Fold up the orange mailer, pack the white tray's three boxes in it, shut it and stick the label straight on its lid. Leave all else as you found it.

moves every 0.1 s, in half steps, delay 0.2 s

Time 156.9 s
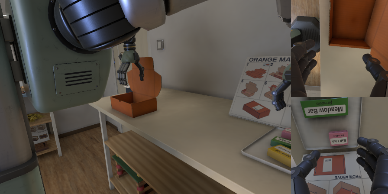C515 R616551386500600500443500582074t500451645i523543647m500543647r477544647e562458338 L478532475499600500579500561095t500557645i523444646m500444647r477444647e411441498

R498542500t500503500i500499500m500500499r500498500e509538509
R498566500500498498500t500514499i500494499m500494499r500493499e513558510
R498572498t500502500i500501500m500501500r500499500
R498562498t500501500i500502500r500501500
R498552498500498500500r500504500
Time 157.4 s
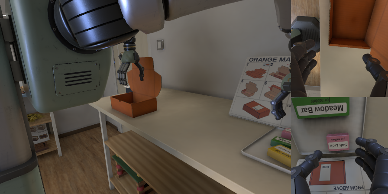C515 R616561387500600500442500582063t500458645i523538646m500538646r477539646e563464338 L478532476499600500579501561095t500557645i523444646m500444647r477444647e411441498

R498538500t500498500e502540514
R496520499
hold
hold
hold
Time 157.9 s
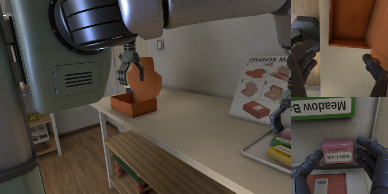C515 R617572386500600500441500581068t500457645i523541647m500542647r477542646e564473339 L478532476499600500579501561095t500557645i523444646m500444647r477444647e411441498

hold
Rt500501500i500499500m500499500r500499500
Rt500504500i500496500m500496500r500496500
Rt500505500i500495500m500495500r500495500
Rt500505500i500495500m500495500r500495500
Rt500505500i500495500m500495500r500495500
Rt500505500i500495500m500495500r500495500
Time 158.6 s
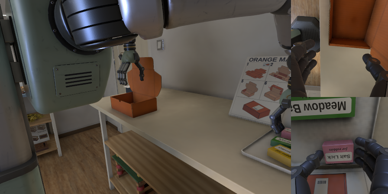C515 R617572386500600500441500581060t500460645i523537647m500538647r477538646e564473339 L478532475499600500579501561095t500557645i523444646m500444647r477444647e411441498

Rt500499500i500495500m500495500r500495500
Rt500501500i500499500m500499500r500499500
Rt500506499i500499500m500499500r500499500
Rt500511499i500498500m500498500r500499500
Rt500511498i500497499m500497499r500497499
Ri500495499m500495499r500496499
Rm500494499r500495499
Rt500509499i500494499
